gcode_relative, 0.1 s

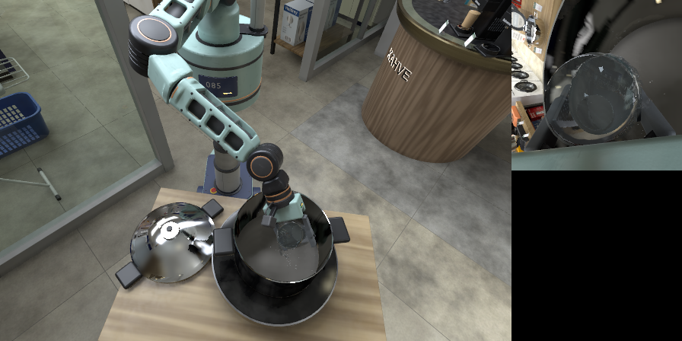R 779 248 177, 58 41 -70, -7 -84 -54, 62. Camera 1029 105 815, -60 5 -80, 1 100 5

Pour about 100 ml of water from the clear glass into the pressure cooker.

G91 G1 X0.0 Y0.1 Z-1.7 A1.3 B1.4 C-1.8 S52.6
